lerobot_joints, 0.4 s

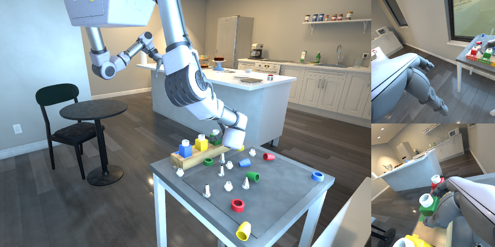R joints -21 26 82 112 -37 -33, 323 -257 920, 16 84 -52, 98 -20 -2, 51, tips 15 13 124, 23 79 125, 5 80 125, -11 40 65, -27 38 59. L joints 9 12 114 48 -95 -16, 460 194 1146, -18 -26 -95, -77 64 -3, 96, tips 15 12 123, 26 -105 124, 5 -106 125, -16 -106 122, -40 -102 103. Torso joints 713. Base. Camera -470 -720 1347, 72 59 -37, 63 -77 1
{"right_j1.pos": -20.7, "right_j2.pos": 25.6, "right_j3.pos": 81.6, "right_j4.pos": 112.3, "right_j5.pos": -37.0, "right_j6.pos": -33.2, "right_grip.pos": 54, "right_thumb_x.pos": 15.3, "right_thumb_y.pos": 13.3, "right_thumb_z.pos": 124.4, "right_index_x.pos": 23.4, "right_index_y.pos": 79.5, "right_index_z.pos": 125.4, "right_middle_x.pos": 5.0, "right_middle_y.pos": 79.9, "right_middle_z.pos": 125.4, "right_ring_x.pos": -11.3, "right_ring_y.pos": 40.3, "right_ring_z.pos": 65.4, "right_little_x.pos": -27.1, "right_little_y.pos": 37.9, "right_little_z.pos": 58.9, "left_j1.pos": 9.4, "left_j2.pos": 12.0, "left_j3.pos": 114.2, "left_j4.pos": 48.5, "left_j5.pos": -94.8, "left_j6.pos": -16.3, "left_grip.pos": 100, "left_thumb_x.pos": 15.0, "left_thumb_y.pos": 12.0, "left_thumb_z.pos": 123.1, "left_index_x.pos": 25.9, "left_index_y.pos": -105.4, "left_index_z.pos": 124.4, "left_middle_x.pos": 5.0, "left_middle_y.pos": -106.2, "left_middle_z.pos": 125.3, "left_ring_x.pos": -16.1, "left_ring_y.pos": -106.3, "left_ring_z.pos": 121.7, "left_little_x.pos": -39.7, "left_little_y.pos": -102.0, "left_little_z.pos": 103.2, "t1.pos": 712.9, "forward.pos": 0.0, "left.pos": 0.0, "turn_left.pos": 0.0}

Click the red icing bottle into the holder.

{"right_j1.pos": -23.7, "right_j2.pos": 29.0, "right_j3.pos": 87.7, "right_j4.pos": 112.1, "right_j5.pos": -34.8, "right_j6.pos": -28.8, "right_grip.pos": 53, "right_thumb_x.pos": 15.4, "right_thumb_y.pos": 13.4, "right_thumb_z.pos": 124.5, "right_index_x.pos": 23.1, "right_index_y.pos": 79.4, "right_index_z.pos": 125.4, "right_middle_x.pos": 5.0, "right_middle_y.pos": 79.7, "right_middle_z.pos": 125.4, "right_ring_x.pos": -11.4, "right_ring_y.pos": 40.3, "right_ring_z.pos": 65.4, "right_little_x.pos": -27.1, "right_little_y.pos": 37.9, "right_little_z.pos": 59.1, "left_j1.pos": 9.4, "left_j2.pos": 12.0, "left_j3.pos": 114.2, "left_j4.pos": 48.4, "left_j5.pos": -94.8, "left_j6.pos": -16.4, "left_grip.pos": 100, "left_thumb_x.pos": 15.0, "left_thumb_y.pos": 12.0, "left_thumb_z.pos": 123.1, "left_index_x.pos": 25.9, "left_index_y.pos": -105.4, "left_index_z.pos": 124.4, "left_middle_x.pos": 5.0, "left_middle_y.pos": -106.2, "left_middle_z.pos": 125.3, "left_ring_x.pos": -16.1, "left_ring_y.pos": -106.3, "left_ring_z.pos": 121.7, "left_little_x.pos": -39.7, "left_little_y.pos": -102.0, "left_little_z.pos": 103.2, "t1.pos": 712.9, "forward.pos": 0.1, "left.pos": 0.1, "turn_left.pos": 0.0}
